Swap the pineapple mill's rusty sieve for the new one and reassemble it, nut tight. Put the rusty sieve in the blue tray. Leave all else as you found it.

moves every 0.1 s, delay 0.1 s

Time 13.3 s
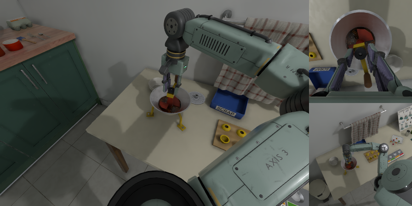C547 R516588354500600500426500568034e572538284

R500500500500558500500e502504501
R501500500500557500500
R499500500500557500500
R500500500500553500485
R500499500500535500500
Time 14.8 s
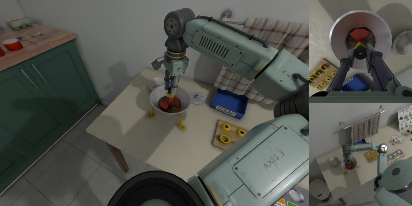C547 R516588354500600500458500591026e573544286

R500499500500443500500e500502501
R500499500500442500500e500502501
R500499500500442500500e500500500
R499499500500442500500e500501501
R499499500500442500500e500498499
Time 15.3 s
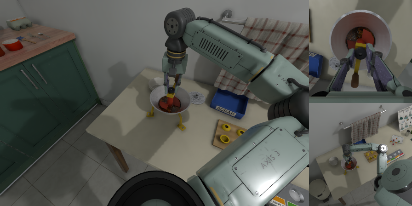C547 R516588354500600500401500512026e574547288

R499500500500443500500e500501501
R499500500500442500500e500499500
R499500500500442500500e500500500
R499500500500441500500e499497499
R499500500500442500500e499498500
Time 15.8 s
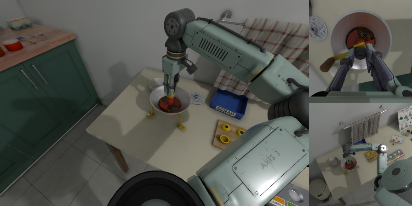C547 R516588354500600500440500420026e574547288

R499500500500442500500e500502501
R499500500500442500500e500499500
R499500500500442500500e501504501
R499500500500443500500e500498499
R499500500500441500500e500502501
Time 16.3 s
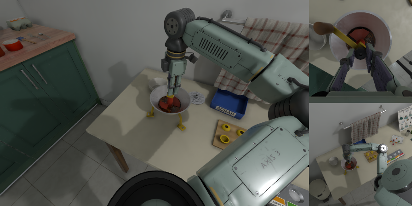C547 R516588354500600500537500407026e574548288

R499500500500442500500e500499499
R499500500500441500500e500500500
R499500500500441500500e500496498
R500500500500441500500e500498499
R500500500500441500500e501507502
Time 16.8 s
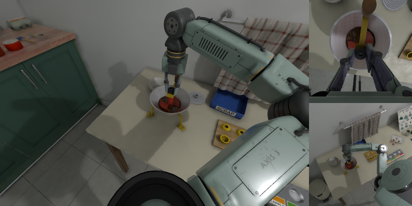C547 R516587354500600500599500485026e574547288

R500500500500445500500
R500500500500465500500e501511505
R500500500500486500500
hold
hold
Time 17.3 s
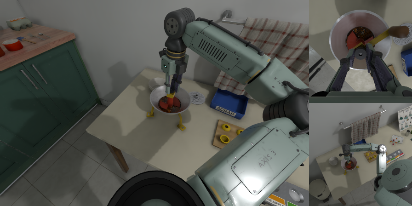C547 R516588354500600500584500555026e574551289

R500500500500500500510
R500500500500500500508
hold
hold
R500500500500504500500
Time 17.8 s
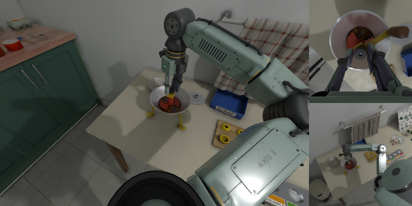C547 R516588354500600500584500555034e574551289

R500500500500523500500
R500500500500544500500e499486493
R500500500500555500500e498480491
R500500500500558500500e497478490
R500500500500557500500
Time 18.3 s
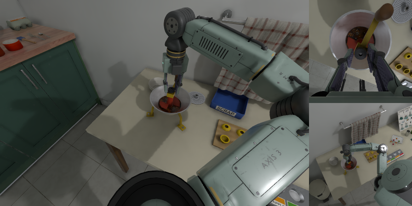C547 R516587354500600500600500496034e573546287

R500500500500558500500e496479491
R500499500500558500500e499490495
R500499500501557500500
R499501500500558500500e501503501
R500500500500558500500
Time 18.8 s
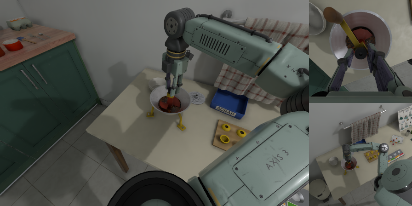C547 R516587354500600500548500412034e572539284

R500500500500558500500e501504501
R500500500500558500500
R500500500500559500500e501503501
R500500500500558500500
R500500500500558500500e501503501
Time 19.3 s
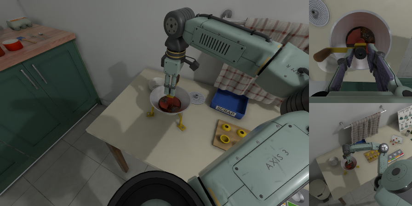C547 R516587354500600500449500414034e572538284

R500500500500558500500
R500500500500558500500e501503501
R500500500500557500500
R500500500500559500500e501503501
R500500500500558500500
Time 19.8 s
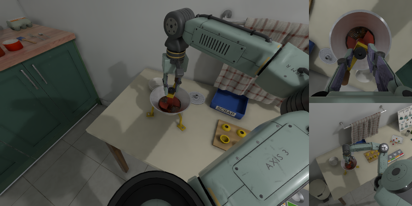C547 R516588354500600500400500500034e572538284

R500500500500558500500e501503500
R500500500500558500500
R500500500500557500500e501503501
R500500500500558500500
R500500500501558500500e501503501
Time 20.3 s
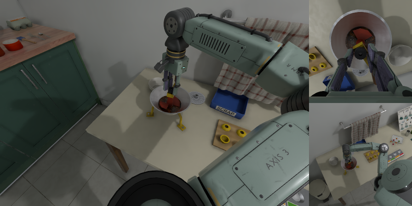C547 R516587354500600500449500586034e572538284

R500500500500558500500
R500500500500558501500e498494497
R500500500500553500485e499497499
R500499500500535500500
hold
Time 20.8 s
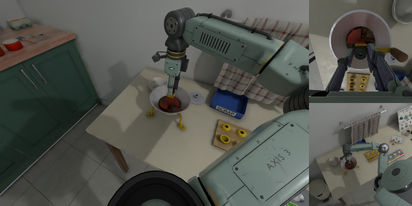C547 R516587354500600500543500590032e572537284

R500499500
R500499500500496500500
R500499500500477500500
R500499500501456500500
R500499500501445500504
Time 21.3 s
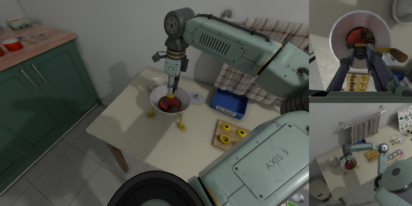C547 R516587354500600500529500596026e572538284

R500499500500442500500e504520508
R500499500500442500500
R500499500500442500500e501504501
R500499500500442500500e500500500
R500499501501443500500e499493497
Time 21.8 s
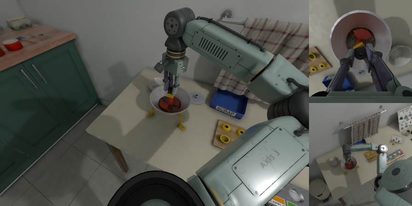C547 R516587354500600500432500573026e574547288

R500499501500442500500e500500500
R500499501500442500500e500499500
R500499501500442500500e500500500
R499499501500441500500e501502500
R499500501500442500500e500500500
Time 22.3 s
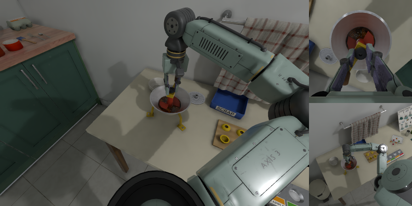C547 R516587354500600500402500479026e574547288

R499500501500443500500e500502501
R499500501500441500500e500498499
R499500501500442500500e500500500
R499500500500443500500e500496498
R499500500500441500500e500500500
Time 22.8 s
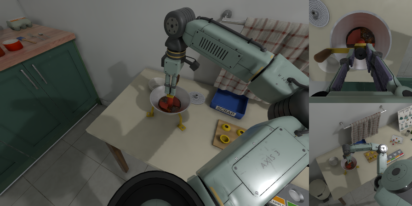C547 R516587354500600500467500406026e574547288

R499500500500441500500e500498499
R499500500500441500500e500500500
R499500500500442500500e500502501
R499500500500442500500e500500500
R499500499500442500500e500502501
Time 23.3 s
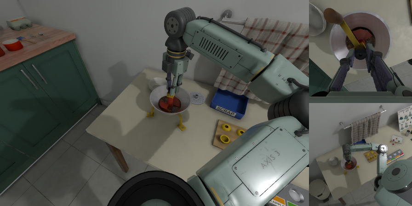C547 R516587354500600500564500424026e574547288

R499500499500441500500e500498499
R499500499500442500500e500501501
R499500499500441500500e501508503
R499500499500442500500e500504502
R500500499500446500500e500501500
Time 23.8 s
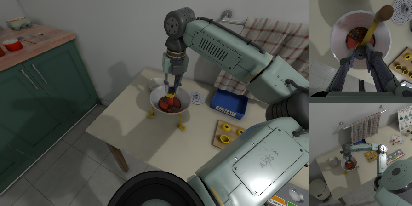C547 R516587354500600500598500518026e574549288

R500500499500465500500
hold
hold
R500500499500500500500
R500500500500500500510
R500500500500500500508
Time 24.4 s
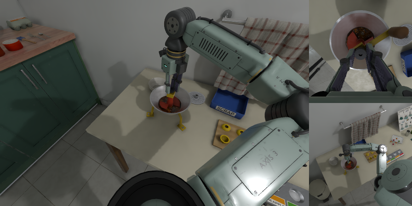C547 R516587354500600500583500556026e574549289

hold
hold
R500500500500504500500
R500500500500523500500e499490496
R500500500500544500500
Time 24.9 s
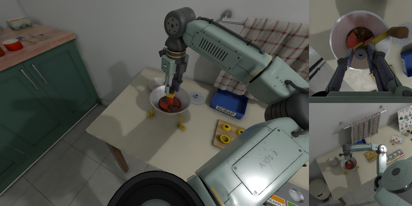C547 R516587354500600500584500554034e574549289

R500500499500556500500e497480492
R500500500500558500500e496478491
R500500500500558500500
R501500500500558500500
R500500500500558501500e499493496
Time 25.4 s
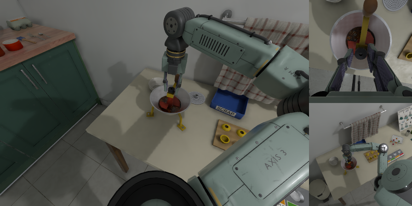C547 R516587354500600500594500466034e572540285

R500500500500558500500e500500500
R500500500500557500500
R500500500500557500500e500501501
R500500500500559500500e501501500
R500500500500557500500e501502501
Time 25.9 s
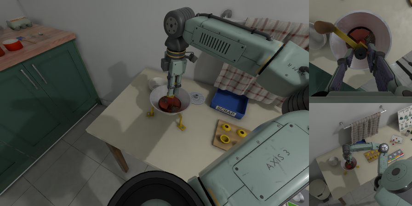C547 R516587354500600500518500402034e572538284

R500500500500559500500e500500500
R500500500500559500500e501505502
R500500500500559500500
R500500500500557500500e501502500
R500499500500557500500
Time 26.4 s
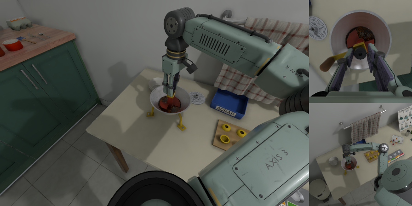C547 R516587354500600500425500434034e572539284

R500500500500557501500e501503501
R500500500500557500500
R500501500500558500500e501503501
R500500500500558500500
R500500500500559500500e501504501
